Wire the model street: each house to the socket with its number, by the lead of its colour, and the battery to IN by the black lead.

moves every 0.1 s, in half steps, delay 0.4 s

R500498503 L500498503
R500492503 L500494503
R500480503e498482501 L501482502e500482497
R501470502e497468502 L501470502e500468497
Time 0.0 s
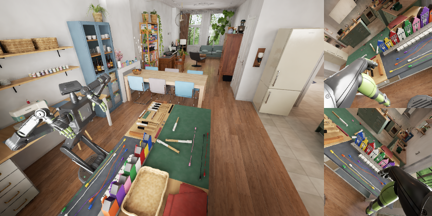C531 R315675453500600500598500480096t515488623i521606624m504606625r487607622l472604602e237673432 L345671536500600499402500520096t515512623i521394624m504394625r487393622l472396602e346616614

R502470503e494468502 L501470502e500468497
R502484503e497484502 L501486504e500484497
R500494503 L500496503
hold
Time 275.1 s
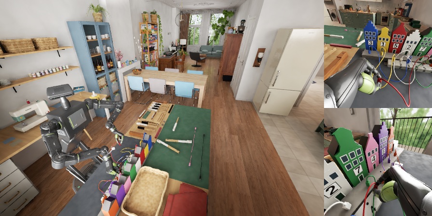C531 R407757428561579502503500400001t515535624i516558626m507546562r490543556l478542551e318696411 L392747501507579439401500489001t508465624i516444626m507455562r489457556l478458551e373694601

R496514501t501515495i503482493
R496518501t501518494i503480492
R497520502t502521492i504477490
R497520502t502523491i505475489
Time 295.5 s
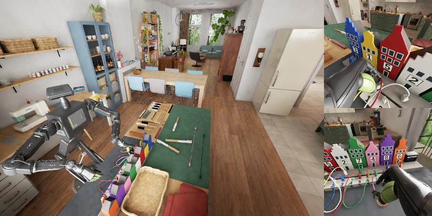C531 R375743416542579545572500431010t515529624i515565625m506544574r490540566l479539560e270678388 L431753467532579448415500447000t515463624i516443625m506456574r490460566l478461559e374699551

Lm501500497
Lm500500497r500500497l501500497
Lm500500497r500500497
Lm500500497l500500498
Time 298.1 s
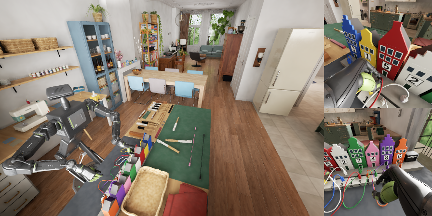C531 R376743416542579545572500431010t515529624i515565625m506544574r490540566l479539560e270678388 L432754466532579448415500447000t516461625i517446626m506455563r490457556l478459551e374699549

L498492504
L498490504
hold
Lm500500499
Lt501485494i502515494
Lt500491497i501509497m500500501r500500501l500500501
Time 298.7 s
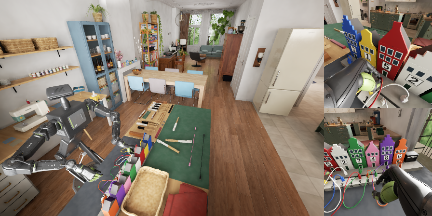C531 R376743416542579545572500431010t515529624i515565625m506544574r490540566l479539560e270678388 L432754466532579448415500447000t516460624i517446626m506455563r490457556l478459551e374699549

Rt500499500i500501500 Lt500493497i501508497m500500502
Lt500500499i500501499m500499504r500501504l501501503
Lt500508500i499492499m500503506r501503505l501503504
Lt501511500i499489499m500501505r500501505l500501504
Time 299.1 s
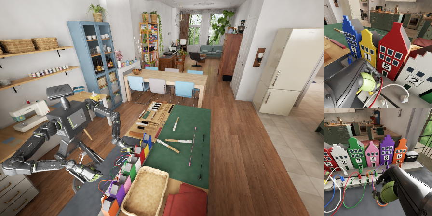C531 R376743416542579545572500431010t515529624i515565625m506544574r490540566l479539560e270678388 L432754466532579448415500447000t515460624i516446626m507455563r490457556l478459551e374699549

Lt501511500i499490500r500500503l500501503
Lt500505500m500500502r500500502
Lm500500502r500500502l501500502
Lm500500502r500500502
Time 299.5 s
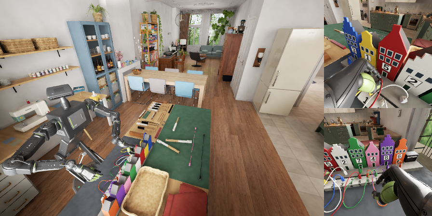C531 R375743416542579544572500431011t515528624i515565625m506544574r490540566l479539560e270678388 L432753466532579447415500447000t514465624i516442625m507456568r490460561l479461555e374699549

Lm500500502r500500502l500500502
L495496504m500500502
L493490508l500500501
L491482515m499500502r500500501
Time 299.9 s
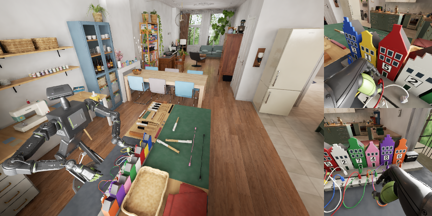C531 R376743416542579545572500431011t515528624i515565625m506544574r490540566l479539560e270678388 L432753466532579448415500447011t515472624i515434625m507456571r490459564l479461558e374699550

R498494504 L485468527
R498490504 L479452537
R498482504497498502500 L473442550506502501500e521468552
R499476508491498505500 L469438558511506501500e521460555
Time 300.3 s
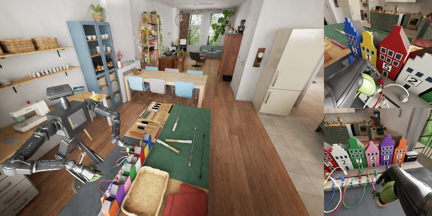C531 R375743416542579545572500431011t515528624i515565625m506544574r490540566l479539560e270678388 L432752467532579448415500447011t515472624i515434625m507456573r490459565l478461559e374698550

R497472515483496511500 L470444562521510501500e518454552
R495470522472492517500 L472454565532514502500
R494470525466490522500 L474462564542518505500
R494470531461490525500 L477468561549522504500
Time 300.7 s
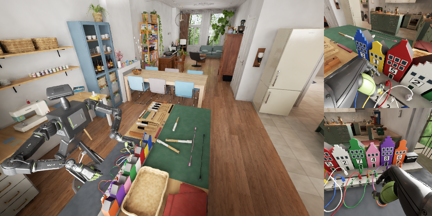C531 R375741417541580544573500432011t515528624i515565625m506544574r490540566l479539560e270677388 L427742475531580449414501448011t515472624i515434625m506457575r490459566l478461559e378694560

R493472533455490528500e565472508 L479474560552522505500e503476508
R494472535455490528500 L478476563555522505500e504454512
R494472535455490528500 L477478561553524506500e505440509
R492474535455490528500 L479476560552524505500e503448508
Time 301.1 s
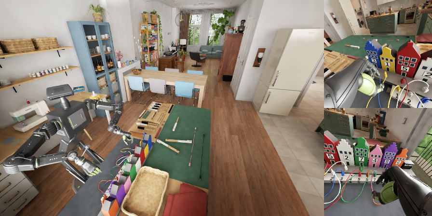C531 R374736420528592527577495437011t515528624i515565625m506544574r490540566l479539560e274674388 L421733489525591468409510459011t515472624i515434625m506457575r490459566l478461559e381685570

R490474533455490528500 L476478560552522505500
R492474535455490528500 L477478561554522503500
R492478535454490529500 L477480561555524505500
R492478535454490529500e585466553 L476480560553524506500e498460501
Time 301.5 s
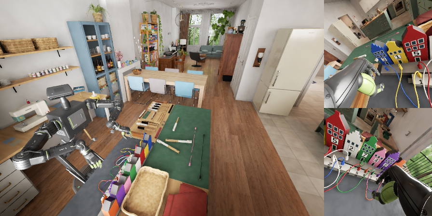C531 R372731426508600496583491446011t515528624i515565625m506544574r490540566l479539560e288668391 L416728503518598502403518481011t515472624i515434625m506457575r490459566l478461559e382675573

R492478535457490529500e580466559 L476480560552522505500e496448498
R490478533457490529500e575472563 L474480561552522505500e492440496
R491480530459490525500e568470566 L476482557549520504500e489436489
R491484527463490521500e557458569 L480486552544518504500e490448490
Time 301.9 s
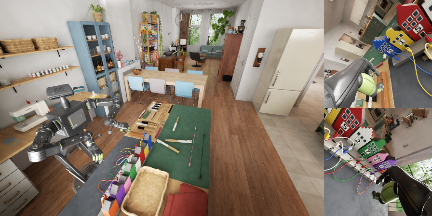C531 R370726431490592463589492456011t515528624i515565625m506544574r490540566l479539560e306662399 L411724517517591538401516506011t515472624i515434625m506457575r490459566l478461559e382667575

R493486521472494517500e544456565 L484488541535514503500
R494490515482496512500e528468549 L487492528524510504500
R496494508489498509500e515486526 L491494515514506502500
R498496504e507494512
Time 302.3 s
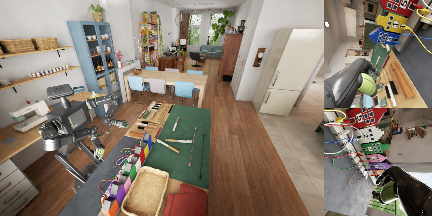C531 R367721436478572435594497465011t515528624i515565625m506544574r490540566l479539560e322655412 L406719530522572566404507526011t515472624i515434625m506457575r490459566l478461559e380654575

R497498500500500500500 L497498500
hold
hold
hold
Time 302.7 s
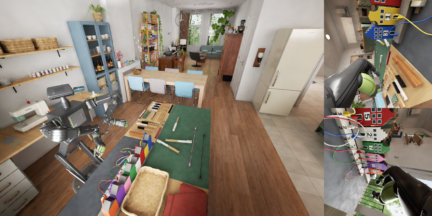C531 R367719439475561425595500468011t515528624i515565625m506544574r490540566l479539560e329648422 L404717536526561575405500533011t515472624i515434625m506457575r490459566l478461559e379650574

hold
L497502500
R497500500
L499500498
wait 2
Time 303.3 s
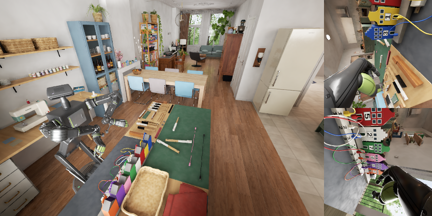C531 R367719438475562425595500468011t515528624i515565625m506544574r490540566l479539560e329647423 L404717536526561575405500532011t515472624i515434625m506457575r490459566l478461559e379650574

hold
B500501500
B500504500
B500507500
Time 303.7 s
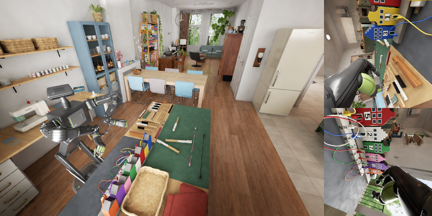C531 R366719438475562425595500468011t515528624i515565625m506544574r490540566l479539560e329648423 L404718535526561575405500532011t515472624i515434625m506457575r490459566l478461559e379650574

B499511500
B499515500
B499519500
B499522500
B498526501
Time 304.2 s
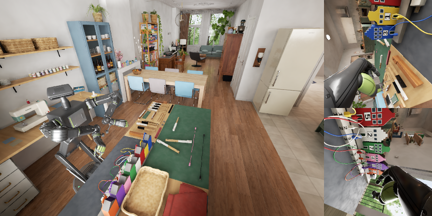C531 R367719439475562426595500468011t515528624i515565625m506544574r490540566l479539560e329648424 L404718536526561575405500532011t515472624i515434625m506457575r490459566l478461559e379650575

B498529501
B498533500
B498536500
B498539500
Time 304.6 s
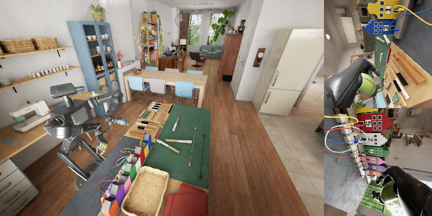C531 R369719447475562425595500468011t515528624i515565625m506544574r490540566l479539560e331648432 L406718544526561575405500532011t515472624i515434625m506457575r490459566l478461559e381650583

B497542501
B497545501
B497547500
B497550500
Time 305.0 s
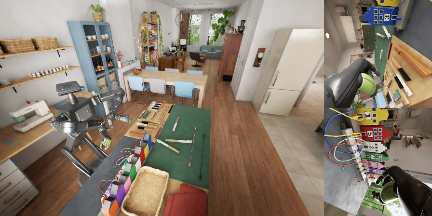C531 R372719460475562425595500468011t515528624i515565625m506544574r490540566l479539560e335648445 L410718558526561575405500532011t515472624i515434625m506457575r490459566l478461559e385650596

B497553501
B497556501
B497558500
B496560500
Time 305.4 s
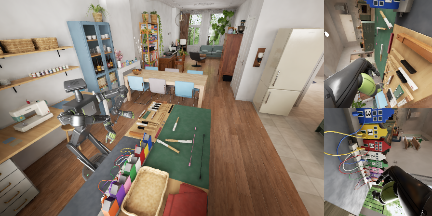C531 R377719479475562425595500468011t515528624i515565625m506544574r490540566l479539560e340648464 L415718577525561575405500532011t515472624i515434625m506457575r490459566l478461559e389650615

B496561501
L497498502 B496563501
B496565501
B496566500
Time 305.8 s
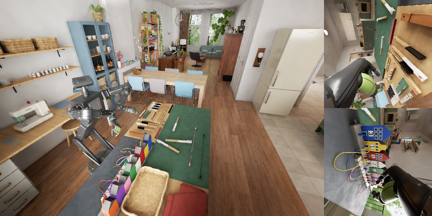C531 R384719503475562425595500469011t515528624i515565625m506544574r490540566l479539560e346648487 L421718600525561575405500532011t515472624i515434625m506457575r490459566l478461559e395650638

B496567500
B496568501
B496569501
B496570501
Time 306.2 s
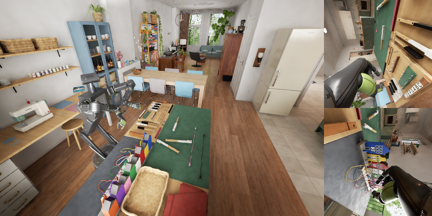C531 R390719529475562425595500469011t515528624i515565625m506544574r490540566l479539560e353648514 L427718627525561575405500532011t515472624i515434625m506457575r490459566l478461559e402650665

B496570501
B496570501
B496571500
B496571500
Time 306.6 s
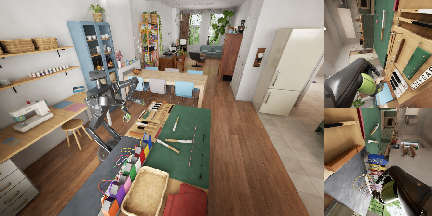C531 R398719558476562425595500469011t515528624i515565625m506544574r490540566l479539560e361648543 L435718656525561575405500532011t515472624i515434625m506457575r490459566l478461559e409650694

B496570501
B496569501
B496568501
B496567500
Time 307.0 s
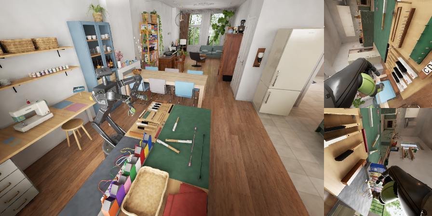C531 R406719588476562425595500469011t515528624i515565625m506544574r490540566l479539560e369648572 L443718686525561575405500531011t515472624i515434625m506457575r490459566l478461559e417650724

B496567501
B496566501
B496564501
B496561500
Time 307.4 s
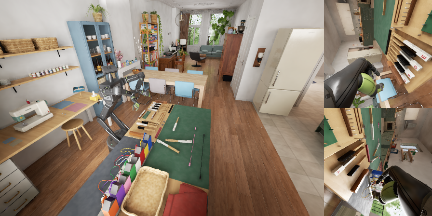C531 R414719618476562425595500469011t515528624i515565625m506544574r490540566l479539560e376648602 L450718716525561575405500531011t515472624i515434625m506457575r490459566l478461559e424650754

B496560500
R498498497 B496558500
B497556501
B497553501
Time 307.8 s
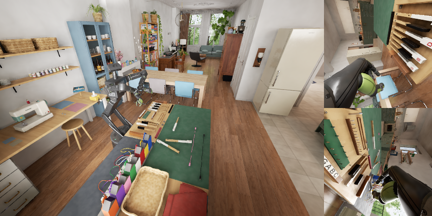C531 R421719646476562425595500470011t515528624i515565625m506544574r490540566l479539560e384648630 L457718744525561575405500531011t515472624i515434625m506457575r490459566l478461559e431650782

B497551501
B497548500
B497545500
B498542500
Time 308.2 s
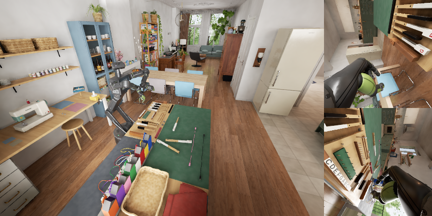C531 R427719671476562425595500470011t515528624i515565625m506544574r490540566l479539560e390648654 L463718769524561575405500531011t515472624i515434625m506457575r490459566l478461559e437650806

B498540501
B498537501
B498533500
B498529500
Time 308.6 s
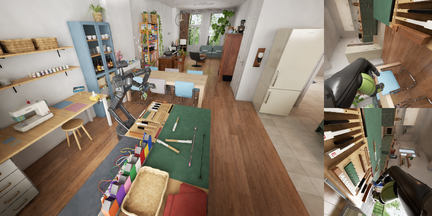C531 R432719692476562425595500470011t515528624i515565625m506544574r490540566l479539560e395648675 L468718789524562575405500531011t515472624i515434625m506457575r490459566l478461559e442650827

B498526500
B499523500
B499519500
B499516500
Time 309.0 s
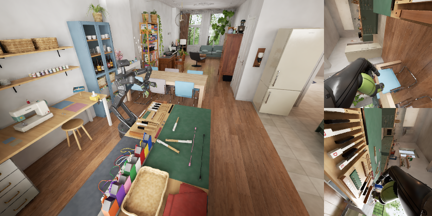C531 R436719707476562425595500470011t515528624i515565625m506544574r490540566l479539560e399648691 L472718805524562575405500531011t515472624i515434625m506457575r490459566l478461559e446650843

B499512500
B500508500
B500504501
B500503499
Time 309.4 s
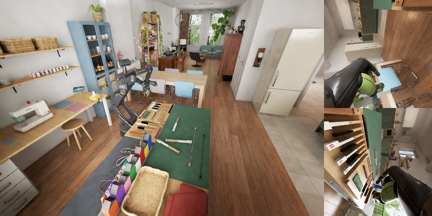C531 R439719717476562425595500470011t515528624i515565625m506544574r490540566l479539560e401648701 L474718815524562575405500531011t515472624i515434625m506457575r490459566l478461559e448650853

B500505494
B500510488
B500515481
B500521474
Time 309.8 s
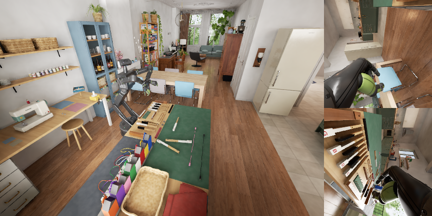C531 R440719721476562425595500470011t515528624i515565625m506544574r490540566l479539560e402648704 L475718819524562575405500531011t515472624i515434625m506457575r490459566l478461559e449650857

B501527467
B501533461
B501537455
B502542450
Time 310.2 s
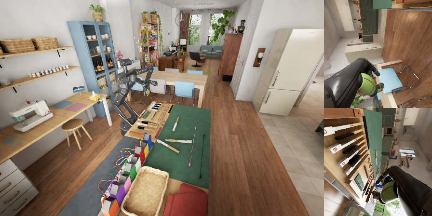C531 R438719721474562426594500467011t515528624i515565625m506544574r490540566l479539560e400648706 L477718817527561574406500534011t515472624i515434625m506457575r490459566l478461559e452650857

B503546444
B503550439
B503553435
B503557431
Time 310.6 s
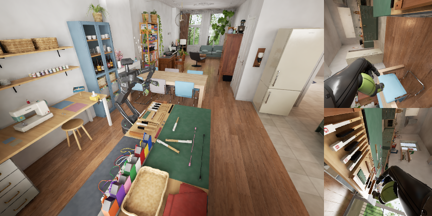C531 R433719724466562429590500456011t515528624i515565625m506544574r490540566l479539560e393648714 L482718816535561571410500544011t515472624i515434625m506457575r490459566l478461559e462650857

B504560427
B505562424
B505564421
B505566419
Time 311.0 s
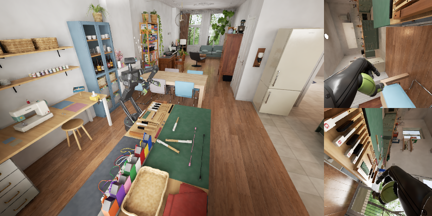C531 R425719730454562437581500441011t515528624i515565625m506544574r490540566l479539560e385648726 L490718811547561563420500560011t515472624i515434625m506457575r490459566l478461559e478650855

B505567418
B505567418
B505567418
B505567418
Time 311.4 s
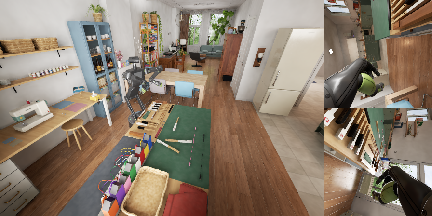C531 R417719739440562449565500424011t515528624i515565625m506544574r490540566l479539560e377648745 L499718803560561551435500576011t515472624i515434625m506457575r490459566l478461559e497650849

B505567419
B505566420
B505564422
B504561425
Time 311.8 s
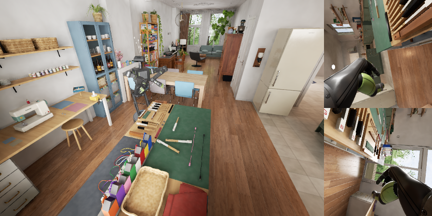C531 R411719750430562465544500410011t515528624i515565625m506544574r490540566l479539560e373648766 L506718792571561535456500590011t515472624i515434625m506457575r490459566l478461559e516650837

B504559428
B504556432
B503552436
B502548441
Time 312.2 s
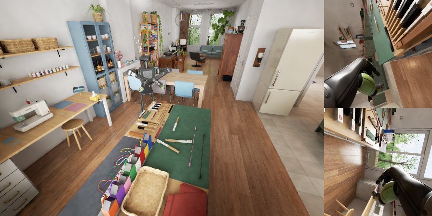C531 R408719763423562483522500402011t515528624i515565625m506544574r490540566l479539560e375648787 L511718780577561516479500598011t515472624i515434625m506457575r490459566l478461559e530650822

B502544446
B502540451
B502535457
B501530463
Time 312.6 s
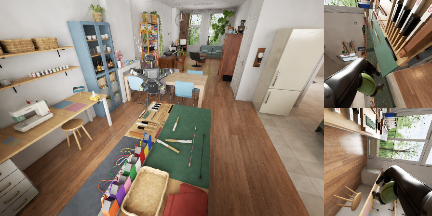C531 R408719773421562499501500400011t515528624i515565625m506544574r490540566l479539560e381648804 L512718769579562500500500600011t515472624i515434625m506457575r490459566l478461559e540650806

B501525469
B500520476
B500514483
B500509490
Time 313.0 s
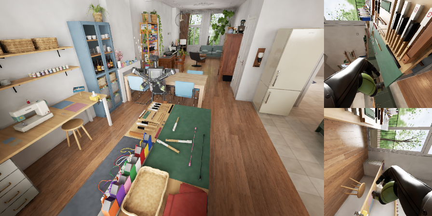C531 R409719781422562511486500401011t515528624i515565625m506544574r490540566l479539560e387648815 L512718762578562488515500599011t515472624i515434625m506457575r490459566l478461559e544650793

hold
B500503499
B500506500
B500511500
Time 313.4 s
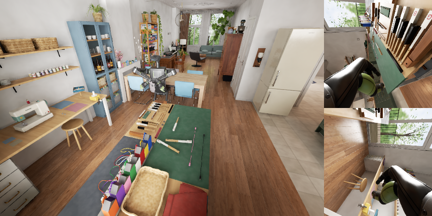C531 R410719785423562517478500402011t515528624i515565625m506544574r490540566l479539560e390648821 L511718758577562482522500597011t515472624i515434625m506457575r490459566l478461559e546650787

B500516500
B500521500
B500525501
B500528501
